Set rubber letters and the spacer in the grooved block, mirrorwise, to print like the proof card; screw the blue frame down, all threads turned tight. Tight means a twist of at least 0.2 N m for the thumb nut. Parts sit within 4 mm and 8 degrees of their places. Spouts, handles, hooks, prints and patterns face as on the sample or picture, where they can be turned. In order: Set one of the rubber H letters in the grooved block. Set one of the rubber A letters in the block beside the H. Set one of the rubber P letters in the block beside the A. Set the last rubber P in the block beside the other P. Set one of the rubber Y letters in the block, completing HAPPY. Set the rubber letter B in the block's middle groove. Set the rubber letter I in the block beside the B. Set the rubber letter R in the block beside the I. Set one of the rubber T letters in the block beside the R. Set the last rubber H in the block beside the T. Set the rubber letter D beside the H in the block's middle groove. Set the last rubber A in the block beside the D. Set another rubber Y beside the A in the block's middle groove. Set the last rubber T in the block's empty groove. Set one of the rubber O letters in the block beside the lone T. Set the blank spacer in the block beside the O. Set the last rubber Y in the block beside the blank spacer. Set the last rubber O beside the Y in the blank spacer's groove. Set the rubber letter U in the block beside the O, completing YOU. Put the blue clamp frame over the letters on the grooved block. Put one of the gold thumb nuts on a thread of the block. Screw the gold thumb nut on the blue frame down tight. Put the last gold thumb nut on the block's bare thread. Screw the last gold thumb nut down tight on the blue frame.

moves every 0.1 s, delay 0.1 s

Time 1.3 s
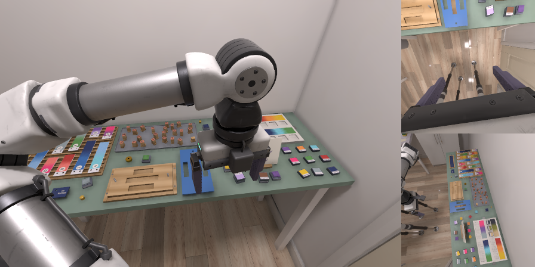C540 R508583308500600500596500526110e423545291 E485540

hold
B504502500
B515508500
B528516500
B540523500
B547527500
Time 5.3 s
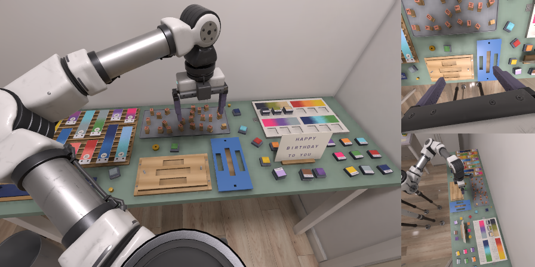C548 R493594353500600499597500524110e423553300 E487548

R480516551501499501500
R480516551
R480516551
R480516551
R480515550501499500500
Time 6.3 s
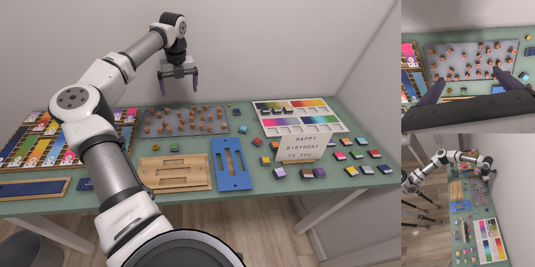C548 R474610401500600499597500526110e440564319 E487548

hold
hold
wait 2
R501499500
hold
hold
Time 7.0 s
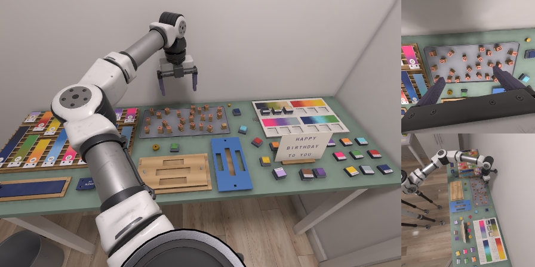C548 R474610401500600500597500526110e440564320 E487548

hold
R505506499500503500460
R513514498500507500460
R525526496500513500460
R534536495500518500500
R538540494500521500500
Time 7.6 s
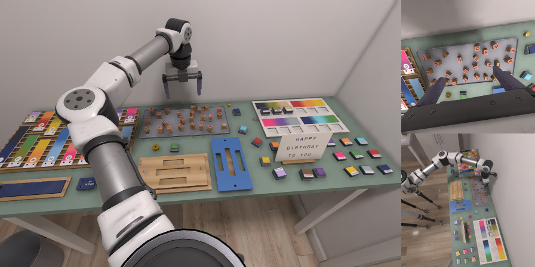C548 R480616401500600500599500515110e441567321 E487548

R538539494500520500460
R528529496500515500460
R518518497500510500460
R508509498501505500460
R503503499501501499460
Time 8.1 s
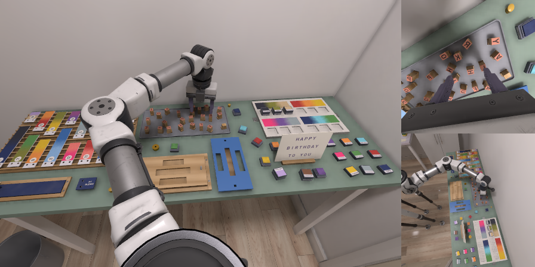C548 R496633398500600499599500484065e445575325 E487548

hold
hold
hold
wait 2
R500505501
R500509502
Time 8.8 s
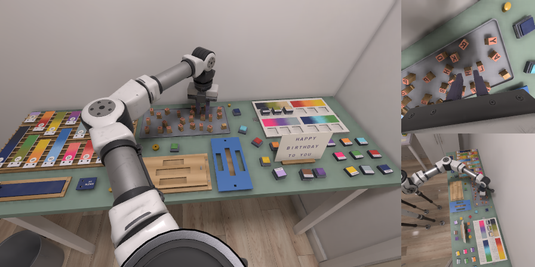C548 R497634398500600500599500483025e445576324 E487548

R500512502
R501512501
R501509500
R500505500500500501485
hold
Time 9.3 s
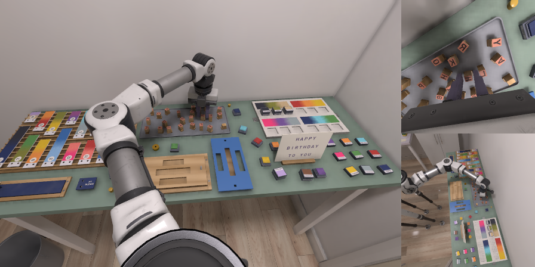C548 R497639399500600500599500483025e446578325 E487548

hold
hold
hold
hold
R500498500
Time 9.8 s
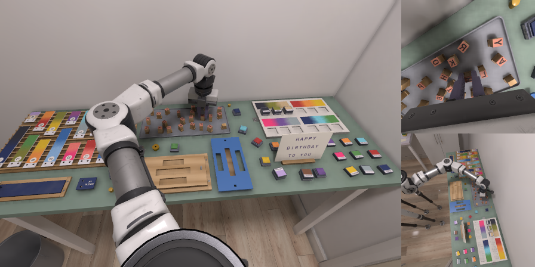C548 R497640399500600500599500483016e446578325 E487548

R500490500500500500493
R500482500
R499477498
R499478496500499499500
R497485490499493499500
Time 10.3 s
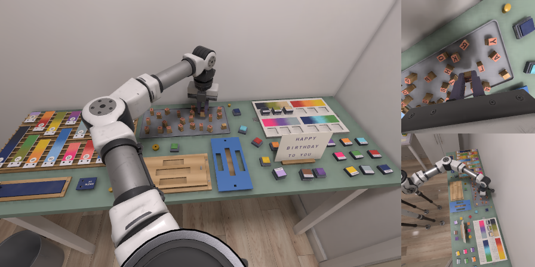C548 R497632398500600501599500484016e446575325 E487548

R493494482499484500500
R488496468500469500500
R483496454500457500500
R480496445499450500500
R479498442499447499500
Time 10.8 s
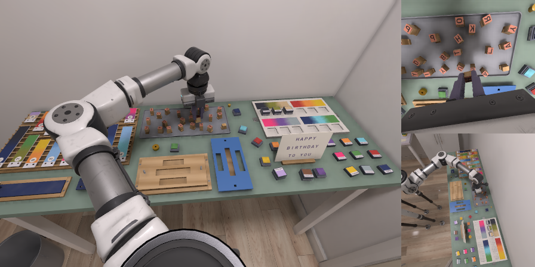C548 R491628382500600501594500535016e434571316 E487548

R479499442499446499500
R479500442499446499500e467495456
R480502443499448500500e471497456
R481503448498451500500e476496458
R486503461499463500500e483494466
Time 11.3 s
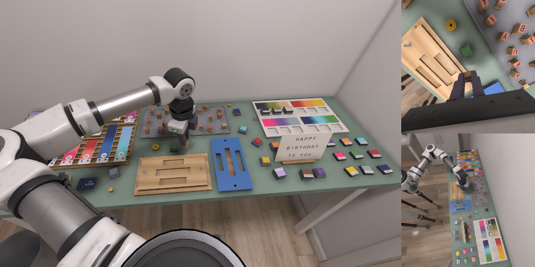C548 R480628351500600501522499597016e415568293 E487548

R491502475499476500500
R496502488499488500500
hold
hold
hold
R500506500
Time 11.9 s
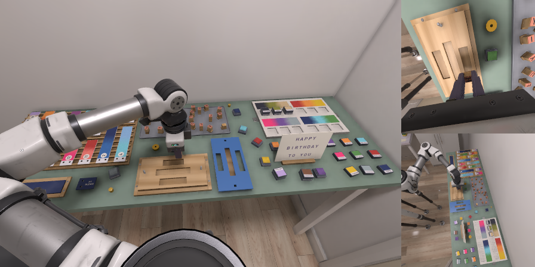C548 R477629342500600500491500600016e410566283 E487548

R501512499501500500500
R501514499
R500512500
R500509500
R500507500
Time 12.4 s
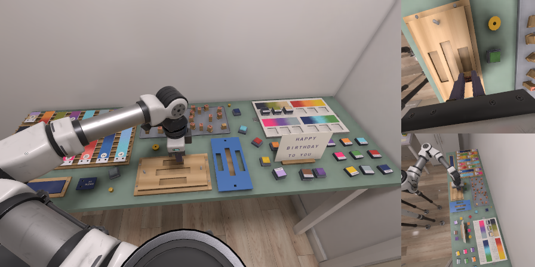C548 R477634342500600500491500600016e409568283 E487548

R501506500
R501505500
R501505500
R501504500
hold
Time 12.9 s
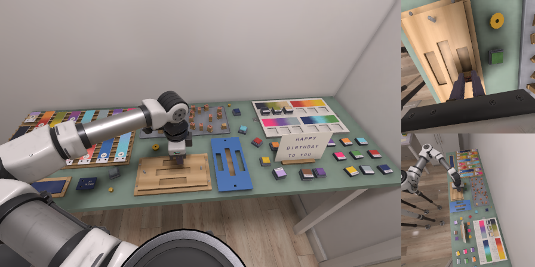C548 R477637342500600500491500600016e410570283 E487548

hold
R500500500
hold
hold
hold
R500500500500500500510
R500500500500500500509
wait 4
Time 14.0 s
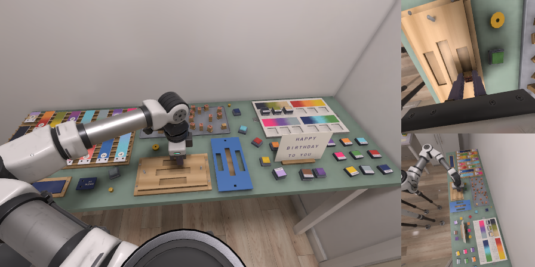C548 R477638342499600500491499600026e410570283 E487548

R500498500
R500492500
R501487500
R501486501
R503488505500497500500
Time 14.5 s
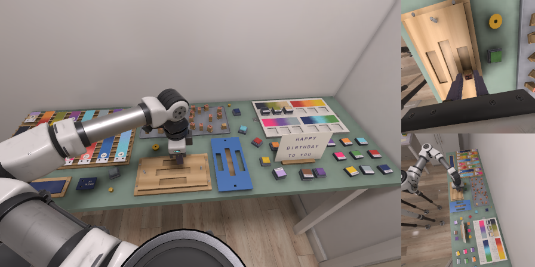C548 R477634342499600501491499600025e410568283 E487548

R507493511500491500500
R513498519500482500500
R521500531500470500500
R527500541500460500500
R530500546500455500500
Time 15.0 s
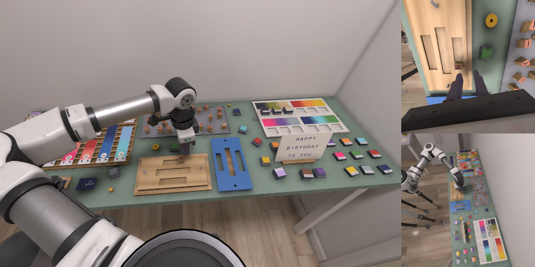C548 R483631350499600500465500594025e415566293 E487548

R532501548500453500500
R532502548500452500500
R532502549501452500500
R532502549501453500500
R532503548501453500500
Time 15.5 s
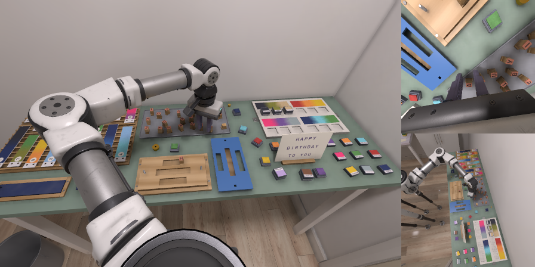C548 R500632376500600499406500533025e435565316 E487548

R530504546501454500500
R526504541501460500500
R519504530501472500500
R511503517501483500500
R504501507501492500500
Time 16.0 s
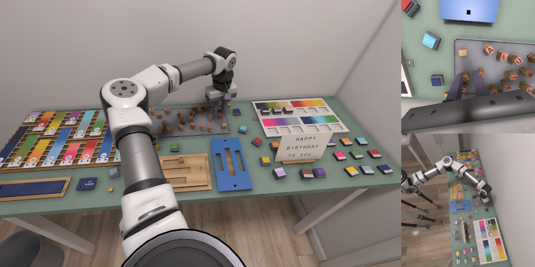C548 R515634398500600499408500460025e457567330 E487548

hold
hold
hold
hold
R500501501
R499501501
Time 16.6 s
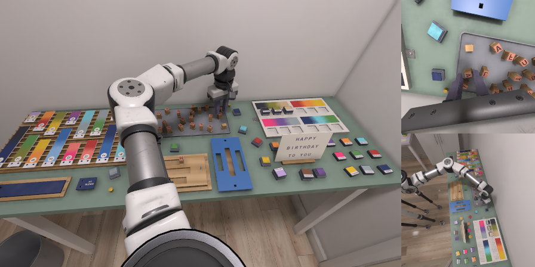C548 R516634400500600500411500453025e459567331 E487548

hold
hold
hold
R501505500
R501510500
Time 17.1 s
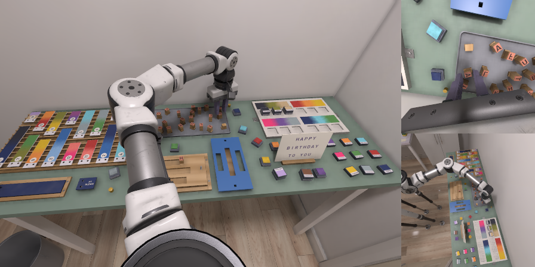C548 R515634400500600500411500454025e459567331 E487548

R500512500
R500511500
R500508500
R500505500500500500484
hold
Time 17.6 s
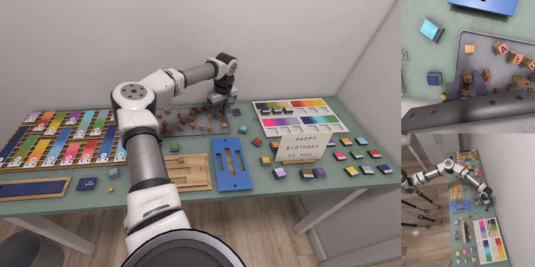C548 R516640400500600500411500454025e459570331 E487548

hold
hold
R500499500
R500490500
R500481500500500500493
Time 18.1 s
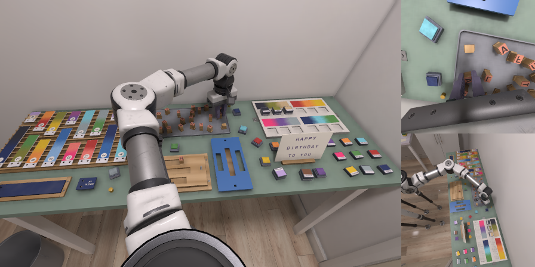C548 R516639400500600500411500454016e459570331 E487548

R499477499
R498479497500501500500
R494486491500507500500
R489493484500515500500
R479496472500527500500e468500485
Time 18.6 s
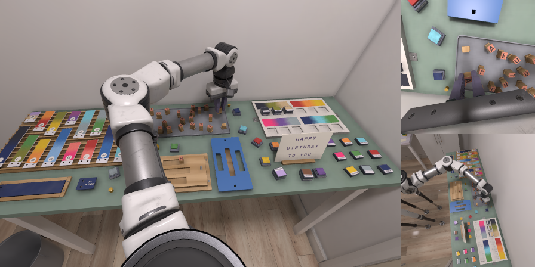C548 R514630397500600500408500460016e457565329 E487548

R471497461499538500500e457499476
R466497454499544500500e454496470
R465497452499546500500e454499466
R465499451499547501500
R464500451499548500500
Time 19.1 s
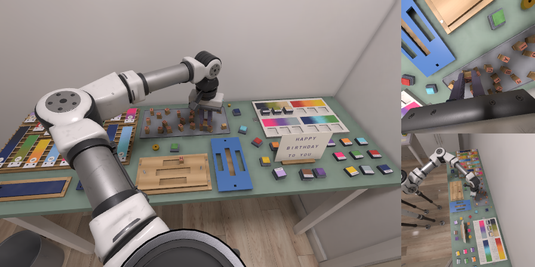C548 R497628375500600500406500533016e435564316 E487548

R464501451499548500500
R464501451499547500500
R466502453499546500500
R468503457499543500500
R476503467499533500500
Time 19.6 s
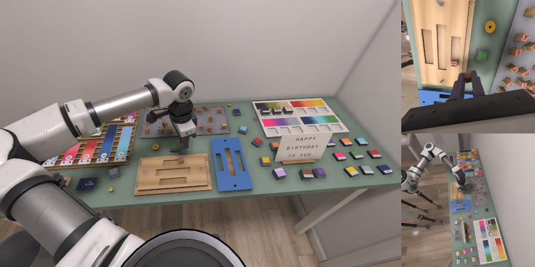C548 R479629349500600501465499594016e414565291 E487548

R485503479500521500500
R493502490500510501500
hold
hold
hold
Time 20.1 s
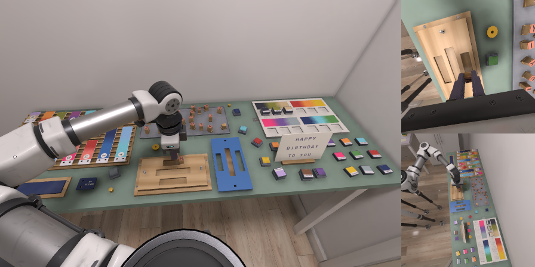C548 R473630341499600501492499600016e408567280 E487548

R500505500
R500510500
R500513500
R500512500
R501510500
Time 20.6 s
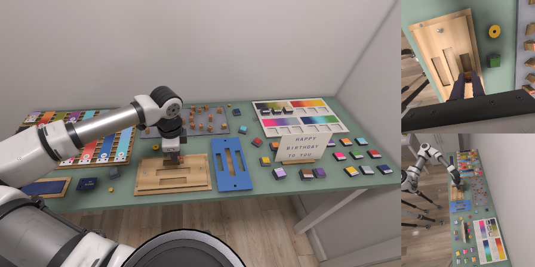C548 R473634341499600500491499600016e408569280 E487548

R501507500
R501505500
R500505500
R501505500
R501504500
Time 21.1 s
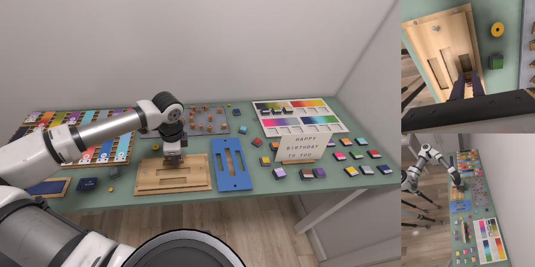C548 R473637341499600501491499600016e408571281 E487548

R501502500
hold
hold
R500501500500500499510
R500501500500500499509
hold
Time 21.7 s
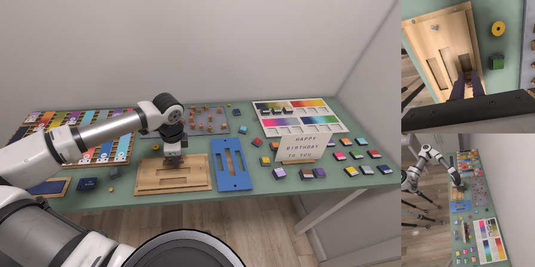C548 R474638341499600500491499600016e408571281 E487548

hold
hold
hold
R500496500
R500489500
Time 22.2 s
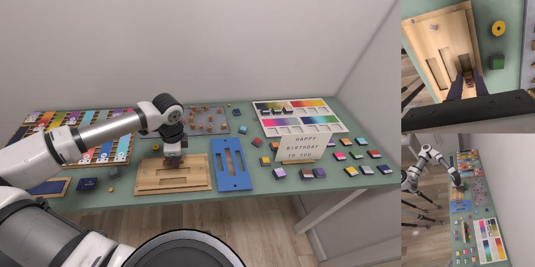C548 R474638341500600500491500600025e408571281 E487548

R500485501
R500485502
R500489508
R499495515500499500500
R498499528500498500500
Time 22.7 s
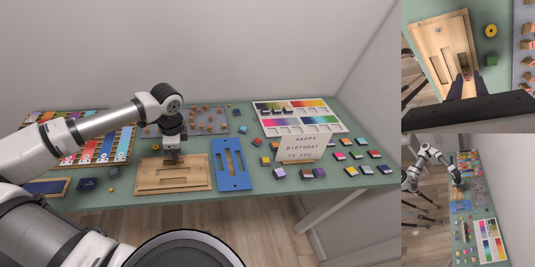C548 R474632344500600501491499600025e409568281 E487548

R497500544500497500500
R497500556500497500500
R496501561500497500500e523507540
R496503563500497500500
R496504563501496500500
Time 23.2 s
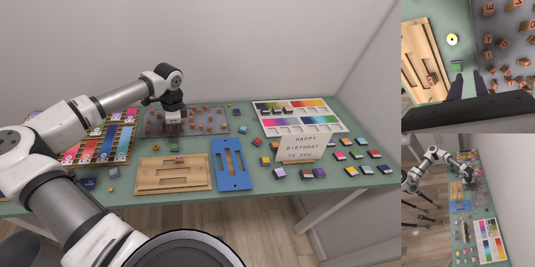C548 R472631370500600499486501599025e417569297 E487548

R496504562501496501500
R496504560501497501500
R497505551501498500500
R497504536501498500500
R498502520
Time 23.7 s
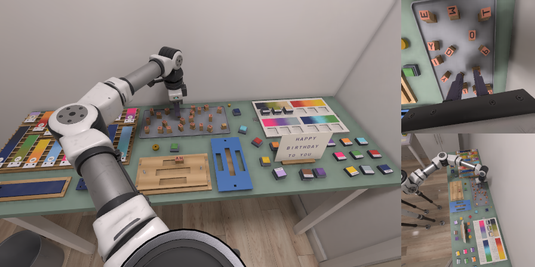C548 R470634400501600499480501598025e434573316 E487548

hold
hold
hold
R499505501501499500500
R499509501501498500500
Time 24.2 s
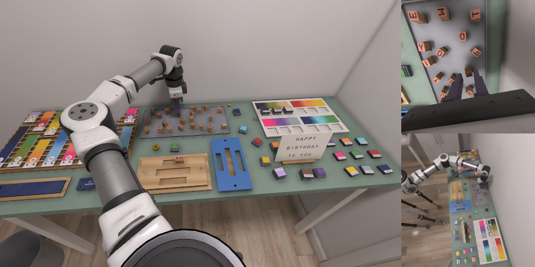C548 R470634403500600500479500598025e438574319 E487548

R500512500
R501512500
R500509500
R500504500500500500484
R500501500
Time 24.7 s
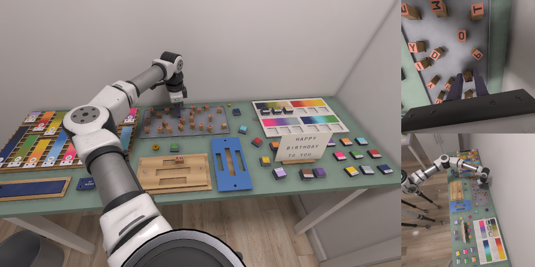C548 R469640403500600500478500597025e438576319 E487548

hold
hold
hold
hold
R500499500500500500493
R500490500
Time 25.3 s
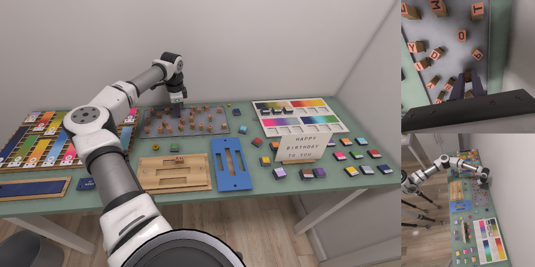C548 R470640403500600500478500597016e438576319 E487548

R500481500
R500477498
R500479496
R499485489
R500493480499501500500
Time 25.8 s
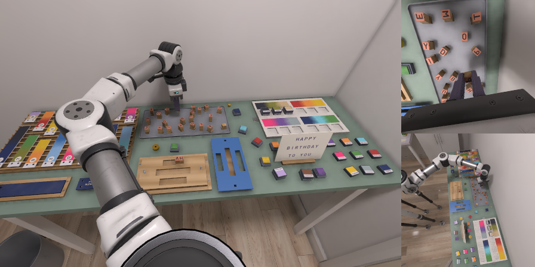C548 R469630402500600501478499597016e437572319 E487548

R500497464499503500500
R500497449500503500500
R500496440500503500500
R500497436499504500500
R500500436498504500500e470500458
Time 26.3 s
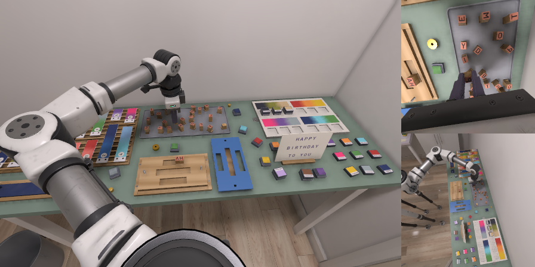C548 R470628378499600501483499598016e423568305 E487548

R500501436499504500500
R500502438499504500500
R500503443499504499500
R500503457
R500503472499502500500
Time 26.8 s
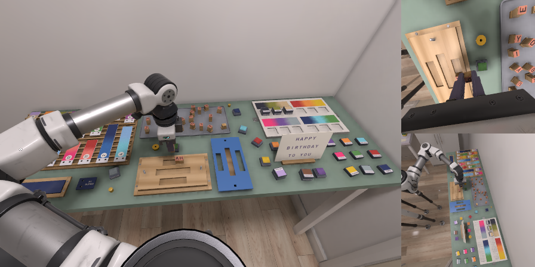C548 R469629346499600501490499599016e409567282 E487548

R500502487
hold
R500500500
hold
R500501500
R500505500
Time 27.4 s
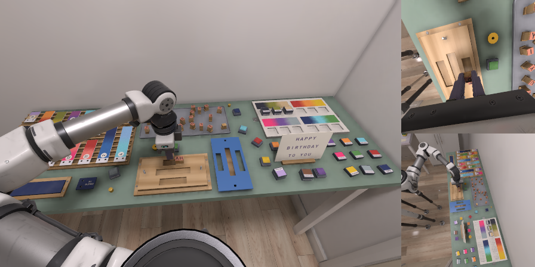C548 R470629341499600500491500600016e407567277 E487548

R501510500
R501512500
R500512500
R500510500
R501507500
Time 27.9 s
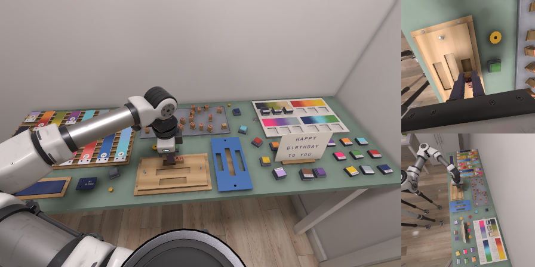C548 R470634341499600500491500600016e407569277 E487548

R501505500
R500505500
R501505500
R501504500
R501502500
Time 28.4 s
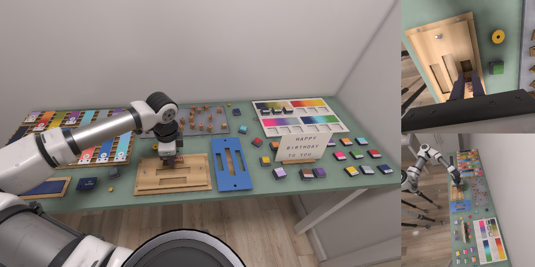C548 R470637341499600500491499600016e407571278 E487548

hold
hold
R500501500500500500510
R500501500500500500509
hold
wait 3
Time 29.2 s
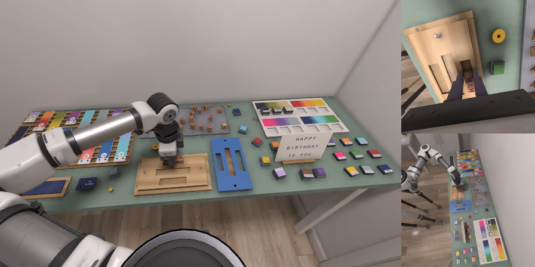C548 R470638341499600500491500600025e407571278 E487548

R500496500
R500489500
R500485501
R500485503
R499489507500501500500
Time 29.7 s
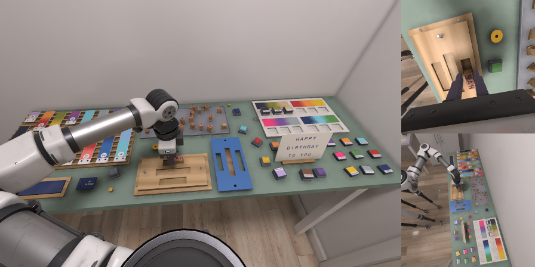C548 R470634341499600500491499600025e407569278 E487548

R497495513500504500500
R495499525500508500500
R492500539500513500500
R490500550500517500500
R489501555500519500500
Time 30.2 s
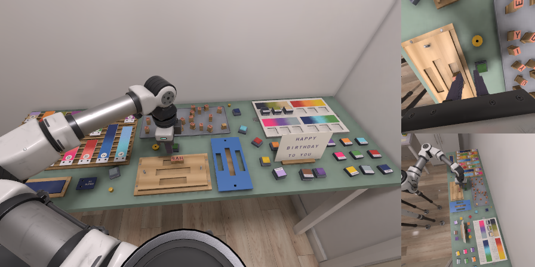C548 R468631352499600500503500600025e410569284 E487548

R489502556501519500500
R489502556501519500500
R489502556501519500500
R489503557501519501500
R488504556501519501500
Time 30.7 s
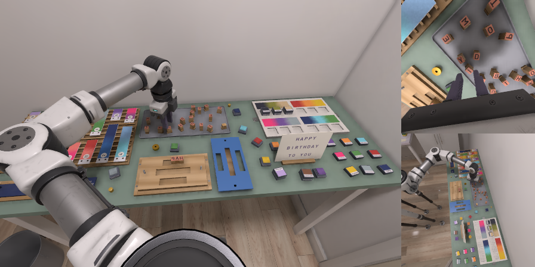C548 R462632382500600500538500593025e421572302 E487548

R489504554501519501500
R491504545501516500500
R494503531501511500500
R496502518501506501500
hold
